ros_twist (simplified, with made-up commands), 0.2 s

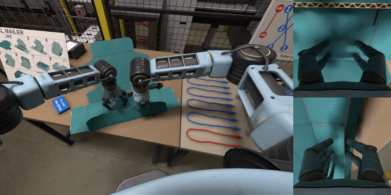R 438 -84 74, 12 0 -99, -99 0 -12, 29, tips 19 -28 131, 19 17 130, -19 17 130, -19 -28 131. L 509 30 17, 0 0 -100, -1 100 0, 60, tips 19 38 131, 19 -38 131, -19 -36 131, -19 37 130. Base. Camera 118 -21 566, 56 -16 -81, -28 -96 0

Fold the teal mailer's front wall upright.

right_twist: {linear: {x: -0.081, y: -0.011, z: 0.045}, angular: {x: 0.01, y: -0.15, z: 0.01}}
right_gripper: {position: 0.029}
right_thumb: {thumb_x: 0.000, thumb_y: 0.000, thumb_z: 0.000}
right_index: {index_x: 0.000, index_y: 0.020, index_z: 0.004}
right_middle: {middle_x: 0.000, middle_y: 0.023, middle_z: 0.008}
right_ring: {ring_x: 0.000, ring_y: 0.000, ring_z: 0.000}
left_twist: {linear: {x: -0.002, y: 0.000, z: 0.001}, angular: {x: 0.00, y: 0.00, z: 0.00}}
left_gripper: {position: 0.063}
left_thumb: {thumb_x: 0.000, thumb_y: 0.006, thumb_z: 0.000}
left_index: {index_x: 0.000, index_y: -0.010, index_z: 0.000}
left_middle: {middle_x: 0.000, middle_y: -0.010, middle_z: 0.000}
left_ring: {ring_x: 0.000, ring_y: 0.011, ring_z: -0.001}
cmd_vel: {linear: {x: 0.000, y: 0.000}, angular: {z: 0.00}}
